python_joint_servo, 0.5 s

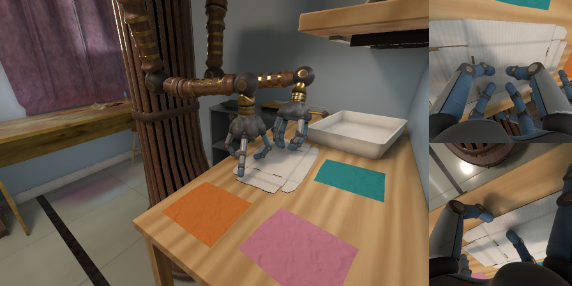R joints 46 -18 -58 106 -15 -93 -14, 445 -47 812, 4 2 -100, 91 40 5, 44, tips 0 -32 162, 146 0 158, 0 32 163, -146 0 158. L joints -91 15 103 100 11 -100 129, 534 104 838, 3 -42 -91, 75 -59 30, 40, tips 0 30 179, 30 0 179, 0 -30 179, -30 0 179. Torso joints 545. Base. Camera 813 -641 1178, -62 68 -40, 75 66 -4
right.servo_j([0.803, -0.317, -1.018, 1.852, -0.257, -1.631, -0.252])
right.gripper.move(0.044)
right.move_thumb(0.000, -0.032, 0.162)
right.move_index(0.146, 0.000, 0.158)
right.move_middle(0.000, 0.032, 0.163)
right.move_ring(-0.146, 0.000, 0.158)
left.servo_j([-1.596, 0.255, 1.793, 1.749, 0.186, -1.744, 2.257])
left.gripper.move(0.040)
left.move_thumb(0.000, 0.030, 0.179)
left.move_index(0.030, 0.000, 0.179)
left.move_middle(0.000, -0.030, 0.179)
left.move_ring(-0.030, 0.000, 0.179)
torso.move(0.545)
base.move(0.000, 0.000, 0.000)

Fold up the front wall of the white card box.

left.servo_j([-1.588, 0.255, 1.787, 1.724, 0.187, -1.724, 2.247])
